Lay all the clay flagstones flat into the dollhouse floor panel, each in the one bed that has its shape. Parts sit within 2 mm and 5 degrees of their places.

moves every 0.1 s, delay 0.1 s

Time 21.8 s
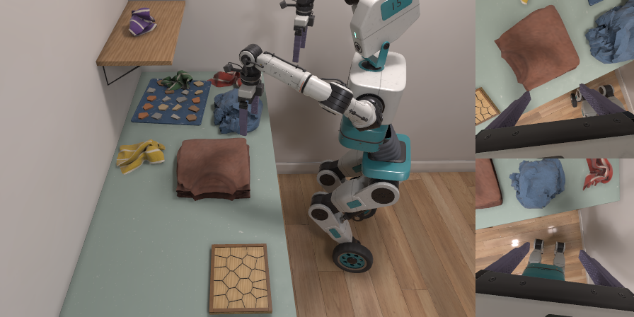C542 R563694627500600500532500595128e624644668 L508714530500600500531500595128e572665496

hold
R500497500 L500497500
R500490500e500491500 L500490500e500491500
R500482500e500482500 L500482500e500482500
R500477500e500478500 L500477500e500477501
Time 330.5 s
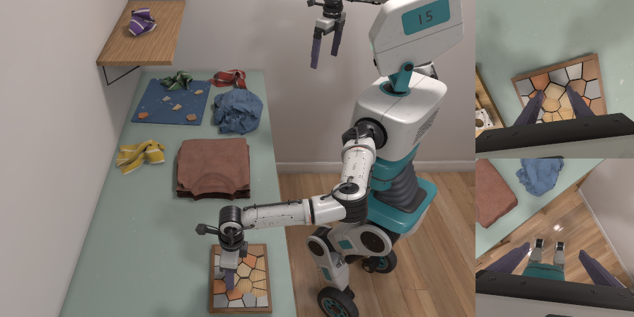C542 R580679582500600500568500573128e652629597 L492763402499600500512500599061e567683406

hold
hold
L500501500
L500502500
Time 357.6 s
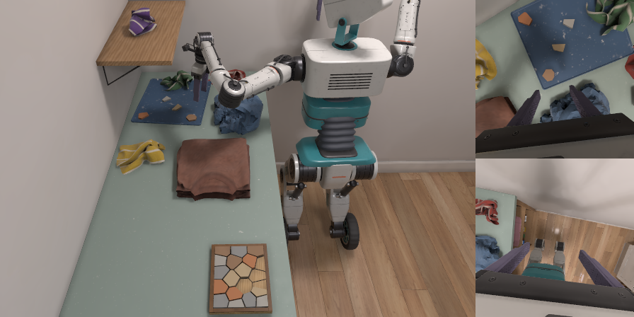C542 R608679684500600500600500506128e670629645 L454740615487599504532500595076e491692545

L457538500
L449529499501501501500e486506515
L443520498e483508519
L440512499
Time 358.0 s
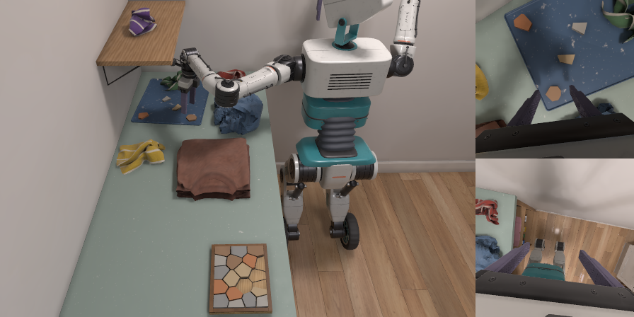C542 R608679684500600500600500506128e670629645 L437757615488599504533500594076e486694550

L439505501
L440500502
L442497503
L446495504
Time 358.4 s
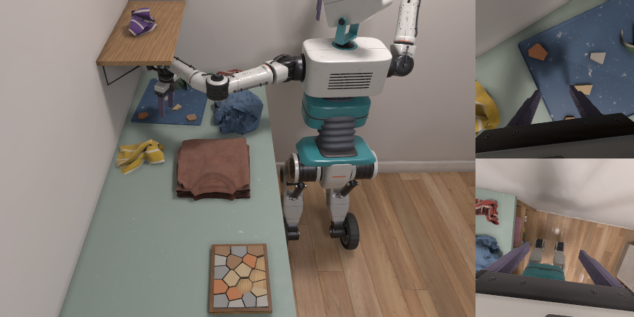C542 R608679684500600500600500506128e670628645 L411760615488599505534499594076e477695564

L453496505
L461499504
L473503503
L484507502
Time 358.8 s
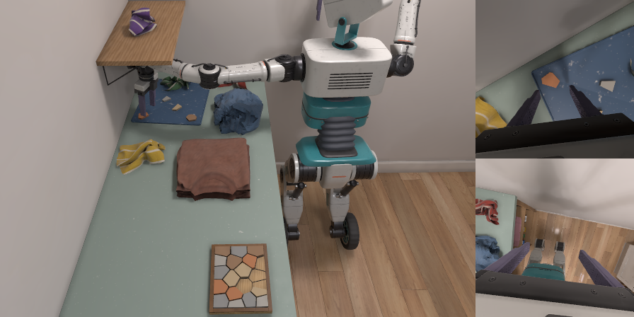C542 R608679684500600500600500506128e670628645 L391759617488599505534499594076e469695585

L492505501
L497502501
hold
hold
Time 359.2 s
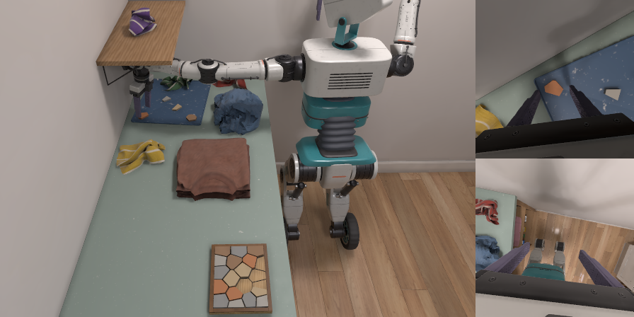C542 R608679684500600500600500506128e670629645 L387762617487599505533500594076e468696593

L496505500
L493510500500501500500
L495512501
L498511501500500501460
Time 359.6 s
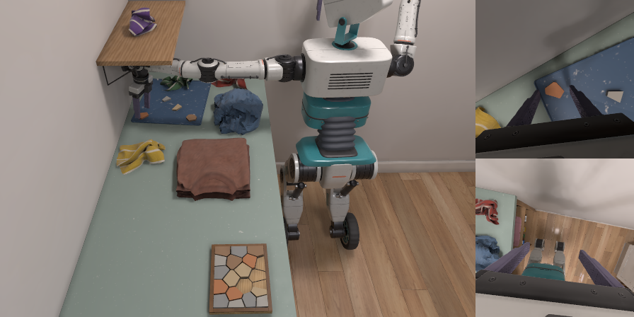C542 R608679684500600500600500506128e670629645 L385764617487599505534500594076e468696597

L500506500500500501460
L500502499500500500460
L500500500
L500500500500500500460
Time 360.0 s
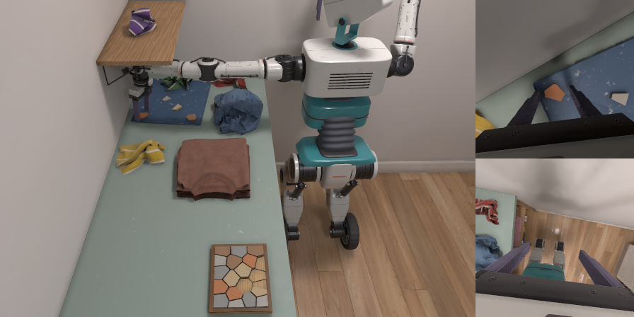C542 R608679684500600500600500506128e670629645 L385767617486599505534500594066e468697598

L500500500500500500490
L500500500500500500490
L500500501500500500490
hold
